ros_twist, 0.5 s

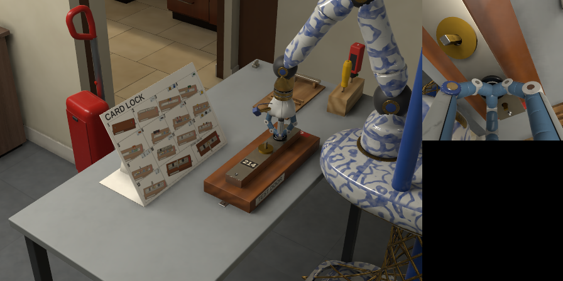R 365 104 80, 0 0 -100, 51 -86 0, 0, tips 0 -7 131, 5 3 131, -6 2 131. Base. Camera -428 1508 1151, 50 -66 -56, -79 -61 0

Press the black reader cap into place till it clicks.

twist: {linear: {x: 0.000, y: 0.000, z: 0.026}, angular: {x: 0.00, y: 0.00, z: 0.00}}
gripper: {position: 0.025}
thumb: {thumb_x: 0.000, thumb_y: -0.065, thumb_z: 0.031}
index: {index_x: 0.075, index_y: 0.044, index_z: 0.051}
middle: {middle_x: -0.074, middle_y: 0.042, middle_z: 0.048}
cmd_vel: {linear: {x: 0.000, y: 0.000}, angular: {z: 0.000}}
